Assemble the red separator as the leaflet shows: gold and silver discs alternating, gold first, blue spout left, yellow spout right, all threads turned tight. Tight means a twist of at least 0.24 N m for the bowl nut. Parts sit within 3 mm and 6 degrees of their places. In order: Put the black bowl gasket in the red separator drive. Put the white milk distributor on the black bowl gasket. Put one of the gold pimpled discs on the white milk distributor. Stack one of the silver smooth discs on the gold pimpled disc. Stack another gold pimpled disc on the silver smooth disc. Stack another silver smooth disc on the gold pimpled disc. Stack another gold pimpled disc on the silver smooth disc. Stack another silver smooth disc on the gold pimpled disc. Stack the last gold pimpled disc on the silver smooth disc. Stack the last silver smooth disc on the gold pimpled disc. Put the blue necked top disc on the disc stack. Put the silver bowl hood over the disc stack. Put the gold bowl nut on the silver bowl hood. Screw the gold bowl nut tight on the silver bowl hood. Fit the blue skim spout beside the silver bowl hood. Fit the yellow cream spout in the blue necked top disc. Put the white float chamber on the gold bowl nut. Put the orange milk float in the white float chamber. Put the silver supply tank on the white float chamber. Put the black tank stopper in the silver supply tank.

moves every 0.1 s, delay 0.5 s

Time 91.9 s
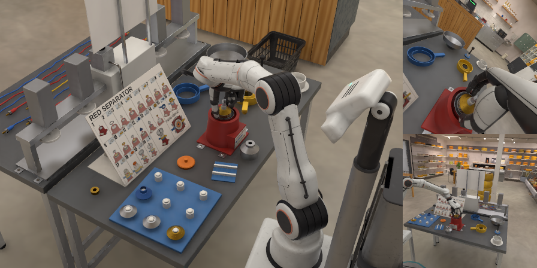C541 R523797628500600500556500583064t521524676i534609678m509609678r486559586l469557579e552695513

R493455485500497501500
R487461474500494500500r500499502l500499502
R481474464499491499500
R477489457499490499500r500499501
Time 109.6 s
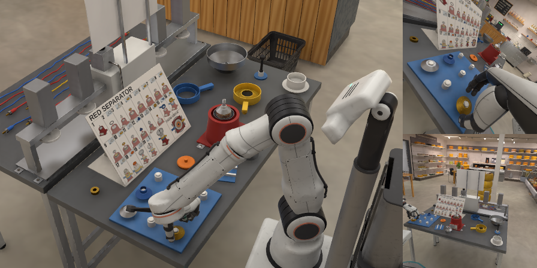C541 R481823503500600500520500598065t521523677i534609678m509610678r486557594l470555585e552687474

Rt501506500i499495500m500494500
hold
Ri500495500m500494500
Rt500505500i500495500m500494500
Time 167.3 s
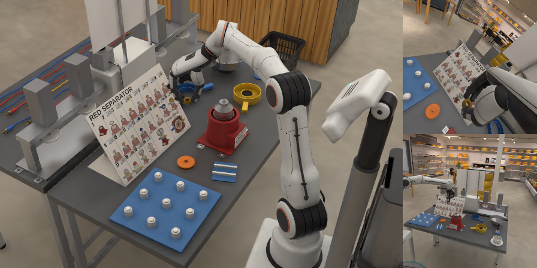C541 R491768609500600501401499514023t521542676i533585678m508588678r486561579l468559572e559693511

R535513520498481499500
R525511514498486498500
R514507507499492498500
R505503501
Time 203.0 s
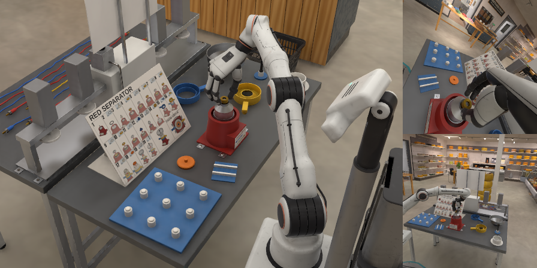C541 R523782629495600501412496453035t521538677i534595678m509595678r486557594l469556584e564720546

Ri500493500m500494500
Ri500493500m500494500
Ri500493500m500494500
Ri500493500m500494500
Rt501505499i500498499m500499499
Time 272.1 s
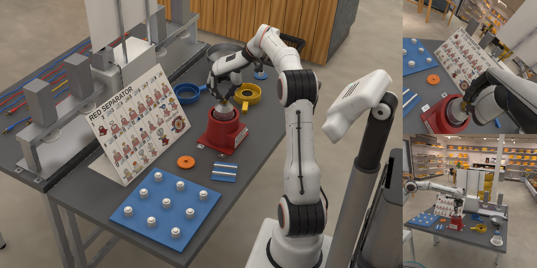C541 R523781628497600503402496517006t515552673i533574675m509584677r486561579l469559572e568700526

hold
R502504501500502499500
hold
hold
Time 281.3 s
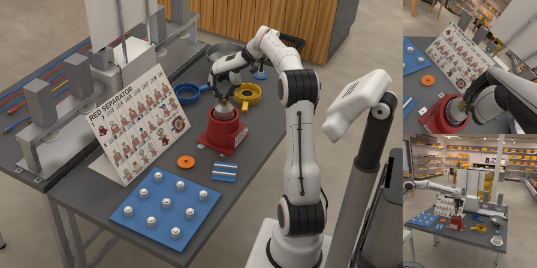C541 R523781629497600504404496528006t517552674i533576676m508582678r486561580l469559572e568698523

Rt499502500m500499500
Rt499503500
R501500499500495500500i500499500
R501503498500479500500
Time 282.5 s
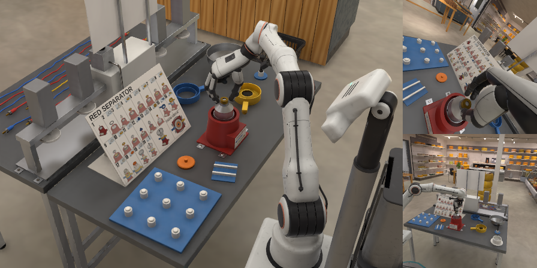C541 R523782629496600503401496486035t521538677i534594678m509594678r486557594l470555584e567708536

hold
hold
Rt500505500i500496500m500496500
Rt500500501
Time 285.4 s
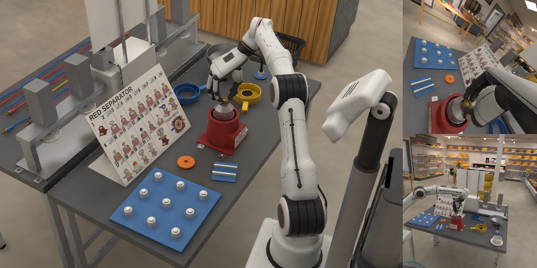C541 R523782629496600500404497472021t520542676i534582678m509587679r486559580l469559573e565714542

R501500500501512500500
R501503499500508500500t507530489i497486494m498484492
R501506499500506500500t506524491
R501505500501505500500
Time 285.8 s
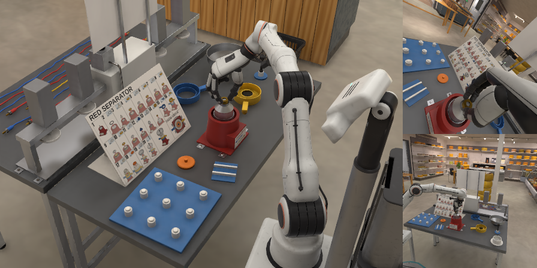C541 R523782629496600501400496494020t516543676i534582678m509586678r485561579l469559572e567707535

R502505500501505500500
R502505500500506500500
R502505501500508500500
R501505501500512499500
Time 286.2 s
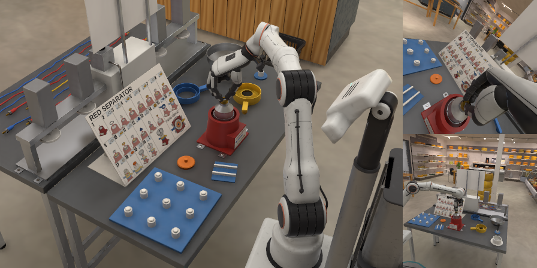C541 R523781629496600502401496510007t518552673i532577676m509584677r485561579l469559572e567703529

R501505501500511499500
R502505501
hold
hold
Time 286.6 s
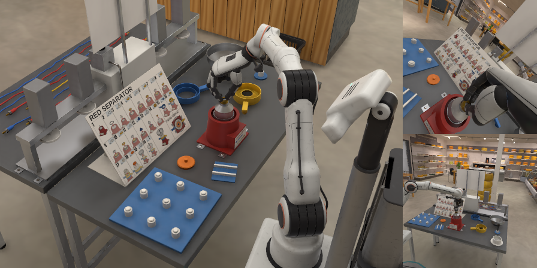C541 R523781629496600503402496518006t516553673i532577676m508584677r485561579l469559572e568700526

R500500500500500500500
hold
hold
hold
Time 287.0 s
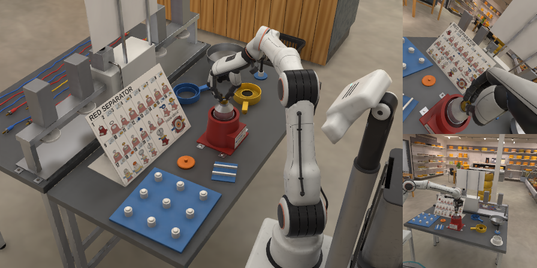C541 R523781629497600503404496528006t514553673i533576676m508584677r485561579l469559572e568698523

hold
R500499499500500500500
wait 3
Rt510522491i498492496m500485493l500500501
Rt509511496i500501499m501494496r500499502l500500503
Rt508494502i501513502m501505500r500497509l501497508
Rt507487503i501516502m501511501
Rt505485504i501516503m500511502
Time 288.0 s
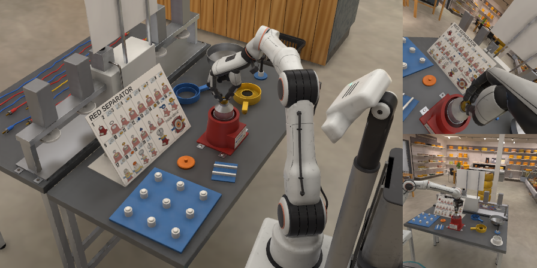C541 R523781629497600503404497527006t514552673i532576676m508584677r485561579l469559572e568698523

Rt502485503m500507501r500500503l500500502
Rt501493501r500500503l500500502
Rt499500500l501500502
Rr500500503l501500502
Rt499503500l501500502
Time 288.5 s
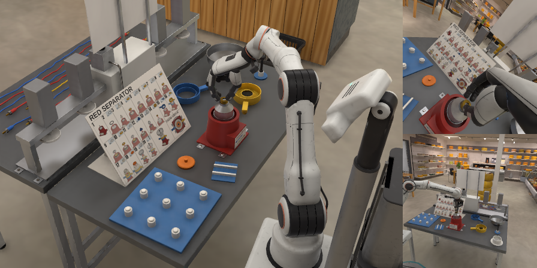C541 R523781629497600503404497527024t521545675i533589677m509591677r485558588l469556580e568698523

R501499499500494500500r500499502
R501500501500479500500r500499502l501499502
R502501502500467500500
R502502502499464500500
R501503500498465500500
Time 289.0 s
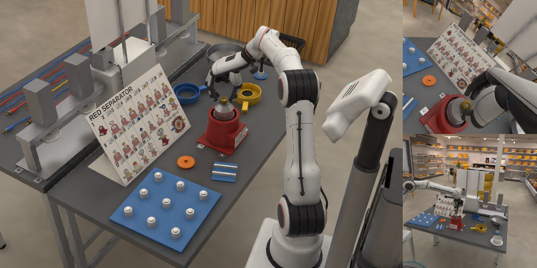C541 R523781629497600503404497528037t521537677i534595678m509595678r486558591l469556582e568698523

R500504499498467500500
R499503499498477500500
R499502499498491500500
hold
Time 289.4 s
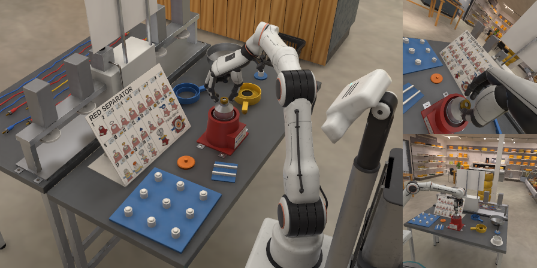C541 R523781629497600503400497499035t521538677i534595678m509595678r486557594l470555585e567704531

hold
R500499498
hold
hold
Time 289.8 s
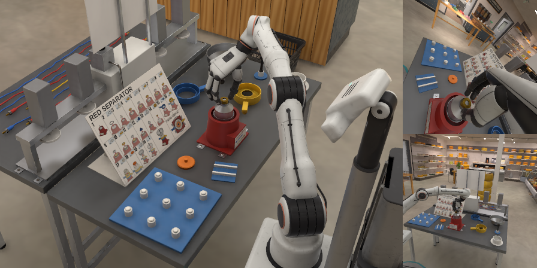C541 R523783630495600502411497455035t521538677i534595678m509595678r486557594l470555585e564720546

Rt500502500i500498500m500499500
Rt500506500i500494500m500495500
hold
Rt500501499i500494499m500495500
Rt500500499i500494500m500495500
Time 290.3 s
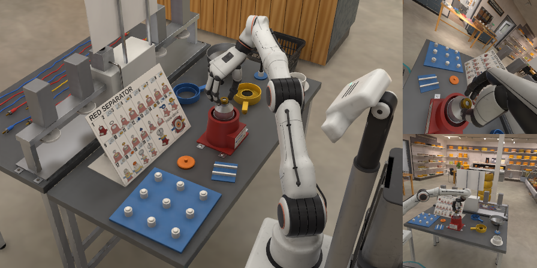C541 R523783629495600500412496453035t521538677i534595678m509595678r486557594l470555585e564722547

Ri500495500m500495500
Ri500501500m500495500
Rt500504499i500498499m500499499
Rt502518496i498491497m500494497r500500497l500501498
Rt502526493i498486496m499490495r500500496l501500496
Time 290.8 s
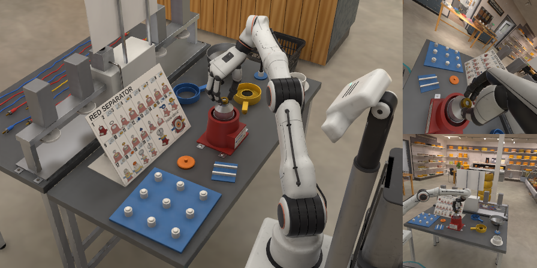C541 R523783630496600500412496453028t521541677i534589678m509590678r486557594l470555585e564722547

Ri498488496r500500496l501501496
Rt503526492i498487496m499489495r500500496l501501496
Rm500489495r500500496l501501496
Rr500501496
Rr500501496l500501497
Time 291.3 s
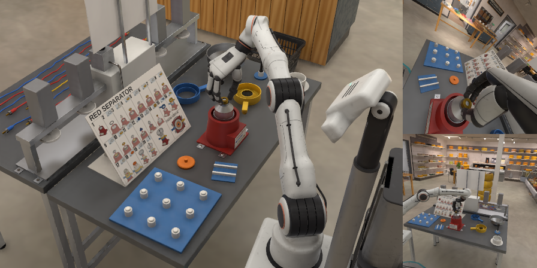C541 R523783629496600500412496453024t521540676i534586678m509587678r486557594l470556584e564722547

Rr500501496l500501497
R500498498500504500500
R500498498500510499500r500501496l500501497
R500498498501513500500t503526491i497487495m499488495
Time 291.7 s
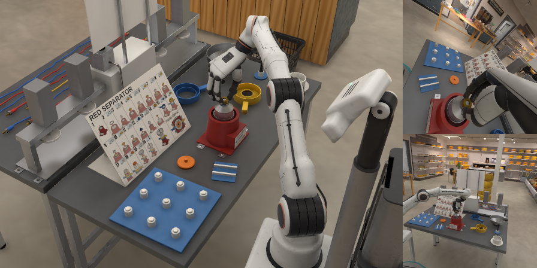C541 R523783629496600500412496453022t521542676i534585678m508586677r486557588l470557579e564722547

R500498498501514500500t505530490i497486495m499486494r500501497l500501498
R500498499501515500500t507534488i496484494m499485493r499502498
R500498499501515500500t508531490i497486495m500486494l500501499
R500498499502515500500t507534488i497485494m499485493r499502499
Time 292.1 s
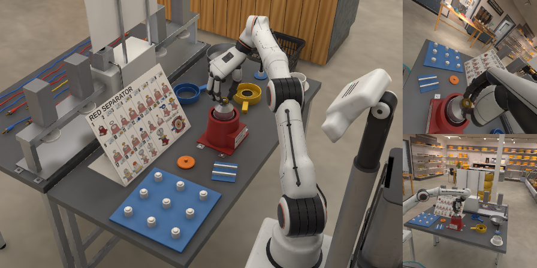C541 R523783629496600500411496455022t521542676i534585678m509586677r486558583l470558575e564721547

R500498500501515500500t507536487i497484494m499484493
R500498500501515500500t508536487
R500498500501515500500
R500498499502515500500t510535487
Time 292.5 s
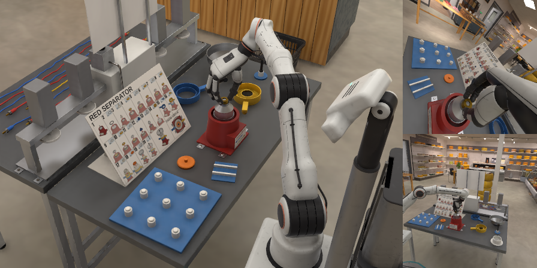C541 R523783629497600500403497475021t519542676i534583678m508586677r486559580l469559573e566713540

R500498499502515500500
R500498500501512500500t513535487m500483492
R500497500501508500500
R500498499501506500500
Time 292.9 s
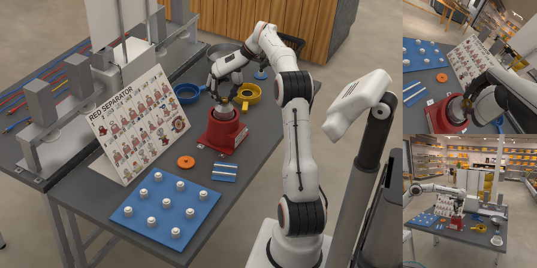C541 R523783629497600501400497497020t517543676i535582677m508586677r485561579l469560572e567706534

R500498499501505500500t515535487i495484494
R500498499501506500500
R500498499501506500500t517535487m498482492
R500498499500504499500
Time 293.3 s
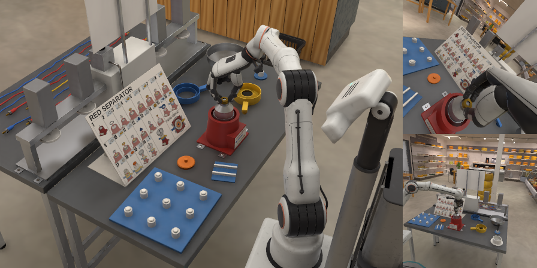C541 R523783629497600502402497518020t515543676i535582677m508586677r485561579l469560572e568701527

R500499499500499500500
Rt518535487i495482493m500483492
hold
hold
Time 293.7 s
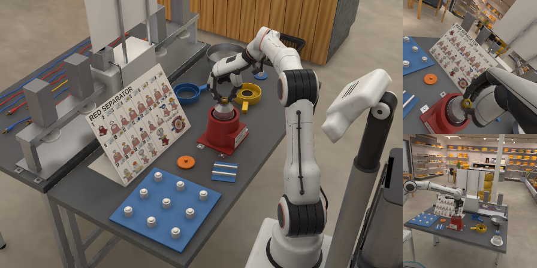C541 R523783629497600503403496525020t515543676i535583678m509586677r485561579l469560572e568699524

hold
R500498499500507500500t519536487
R499498499500512500500
R499498498501509500500
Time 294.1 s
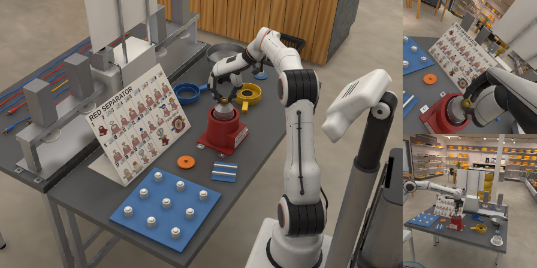C541 R524783629497600503403496525020t516543676i534583678m508585677r485561579l469560572e568699525

R499498496t518536486i496478491m500488494
hold
hold
R500499498500500500500
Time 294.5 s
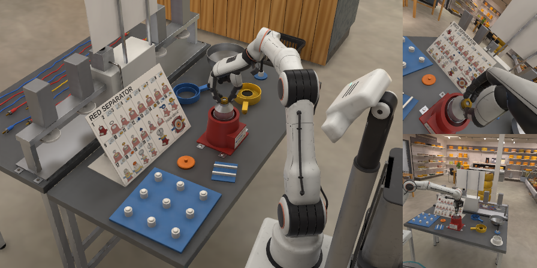C541 R524783630497600503405496530020t517543676i534585678m508584677r485561579l469560572e568699524

hold
hold
hold
Rt511523493i498486495m499493497
Rt502504499i500498499m500499499
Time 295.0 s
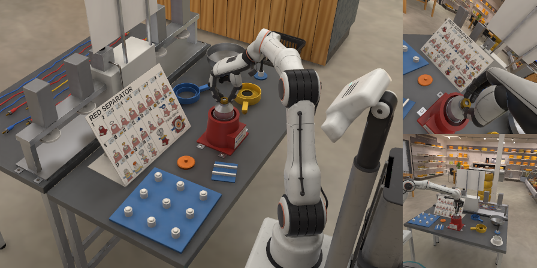C541 R524783630497600504406496534020t518543676i533586678m509583676r485561579l469560572e568697522

Rt500499500i500501500m500501500
Rt500498500i499501500m500501500
Rt501498500i499502500m500502500
Rt501498500i500503500m500502500
Rt502494500i500509500m501509501r501498503l500498503
Rt503489500i500513500m501517501r501499505
Rt503486500i500516499m500521501r501496507l500497508
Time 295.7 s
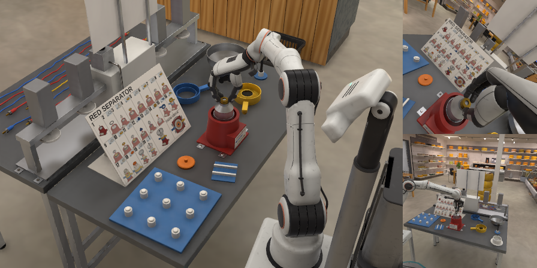C541 R524783630497600504406496533023t517541676i534587678m509584676r485561579l469560572e568697522

Rt502485501i501516500m500519501r500498508l500499504
Rt501484501i501517500m500517501r499499506l502497505
Rt500483500i500517500m500516500r499500506l502498504
Rt500483500i500517500m500517500r500500503
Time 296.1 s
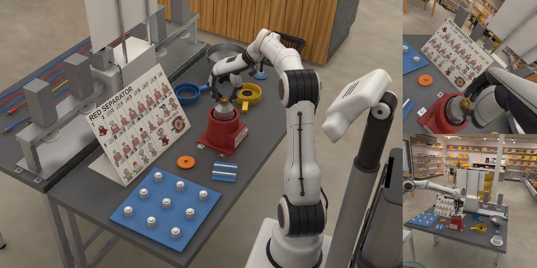C541 R524783630497600504406496534030t518538676i533591678m509588676r486560580l468559573e568697522

Rt500483500i500517500m500517500r500500503l501500503
Rt500482500i500515500m500517500
Rt500484499i500517499m500517500l500501502
Rt500487498i500510500m500515500
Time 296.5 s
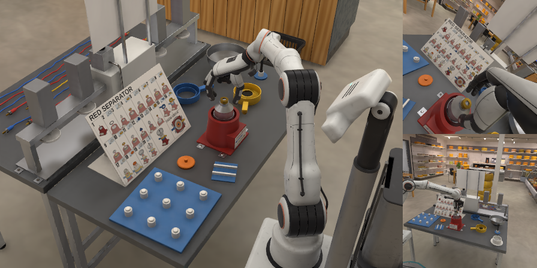C541 R524783630497600504406496534071t521520677i534612678m509613678r486557589l469556579e568697522

hold
Ri500504499
hold
hold
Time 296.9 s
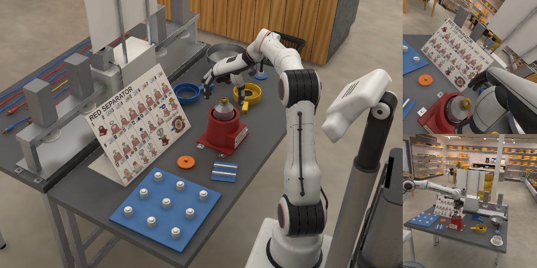C541 R524783630497600504406496534116t521497677i534634678m509635678r486557593l470555584e568697522

hold
R500495499
R499485498499501499500
R499477497498502499500
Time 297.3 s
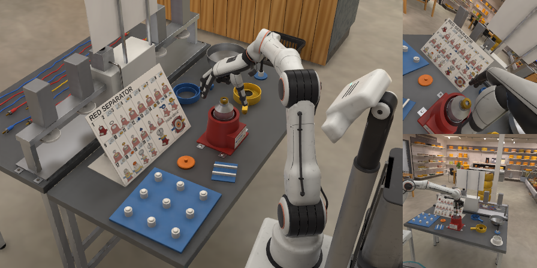C541 R524783630497600504406496534136t521485675i534645678m509649678r486557594l470556585e568697522

R499476498498501499500
R500482498498500499500
R500491499499500499500
hold
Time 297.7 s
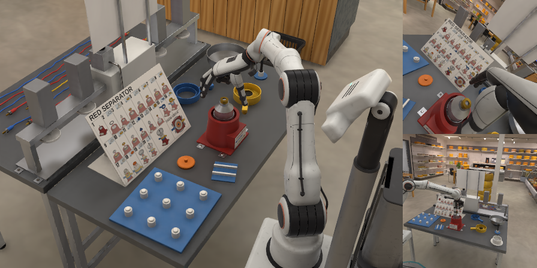C541 R524782630497600504406496534136t521484675i534649677m509649678r486557594l470556585e568697522

hold
hold
hold
B500499500
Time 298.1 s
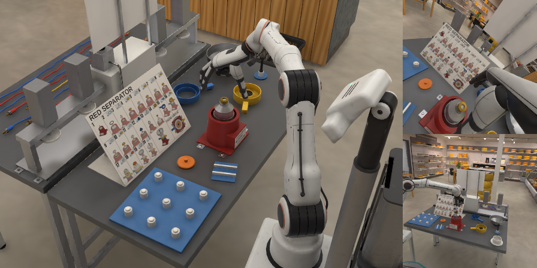C541 R523773629498600501407498536136t521484675i534649677m509649678r486557594l470556585e568697521

B499493500
B498485500
B496475500
B495467500
B493459500
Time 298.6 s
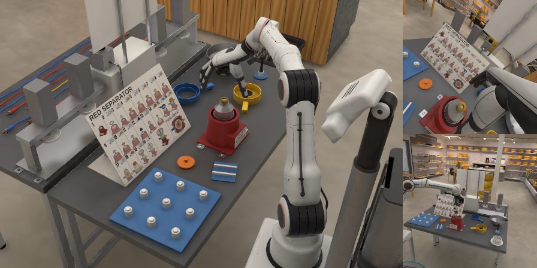C541 R523773629499600501407499536136t521484675i534649677m509649678r486557594l470556585e568697521

B492452500
B492447500
B491441500
B490437500
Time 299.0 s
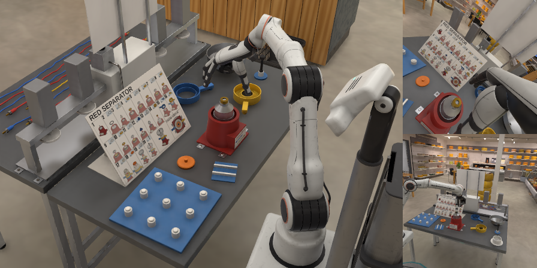C541 R527773636499600501407499536136t521484675i534649677m509649678r486557594l470556585e571697526

B490434500
B489432500
B489432500
B490433500
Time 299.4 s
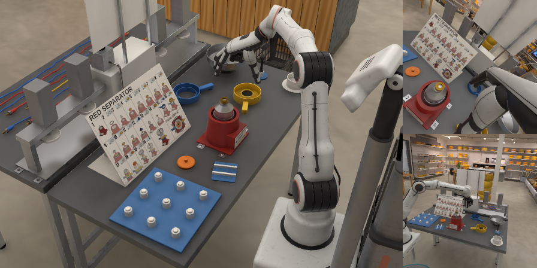C541 R538773655499600501407499536136t521484675i534649677m509649678r486557594l470556585e581697544

B490435501
B490438501
B491442500
B492448500
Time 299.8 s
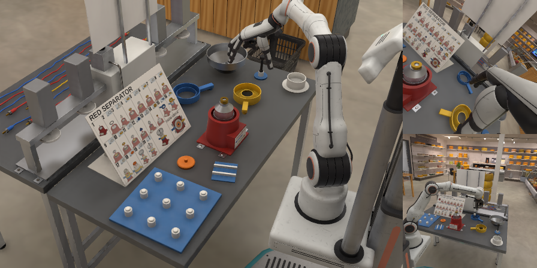C541 R553773681499600501407499536136t521484675i534649677m509649678r486557594l470556585e596697569

B493454500
B494461500
B495469500
B496478500
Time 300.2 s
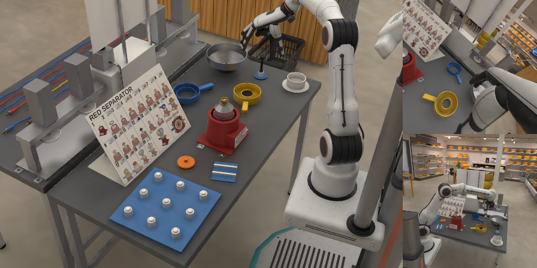C541 R568773705499600501406499535136t521484675i534649677m509649678r486557594l470556585e610697594

B498486500
hold
hold
hold
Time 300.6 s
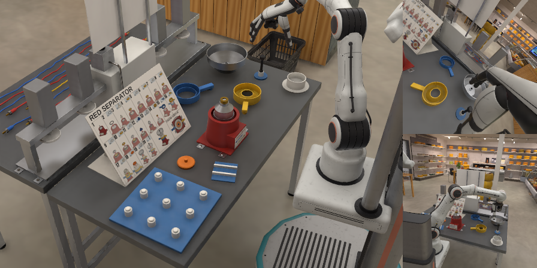C541 R577773722499600500406499535136t521484675i534649677m509649678r486557594l470556585e621697612

hold
R498499499
R485499495500500499500
R470499491500501499500
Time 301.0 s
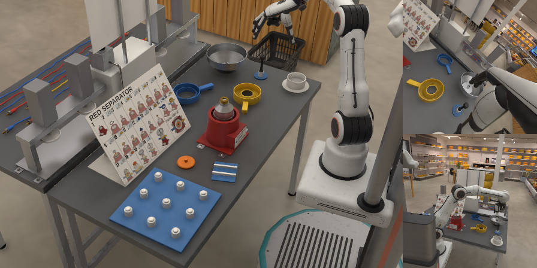C541 R580773727499600500406499535136t521484675i534649677m509649678r486557594l470556585e624697618

R458505488500501499500
R453511487500501499500
R450516486500501500500
R451517486501502501500
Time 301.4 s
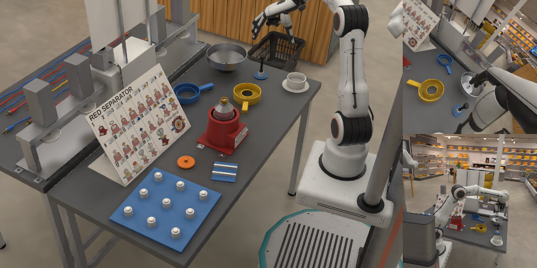C541 R579773726499600500407499536136t521484675i534649677m509649678r486557594l470556585e624697618

R452517486
R451517485501501501500
R451518486501501501500
R452518486501502501500
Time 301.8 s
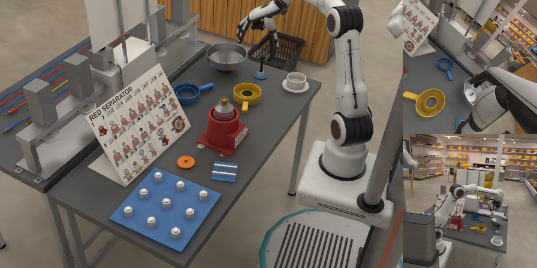C541 R560776721501600499407501537136t521484675i534649677m509649678r486557594l470556585e619697616

R453518487
R452518487502501501500
R453518487502501501500
R453518486501502501500
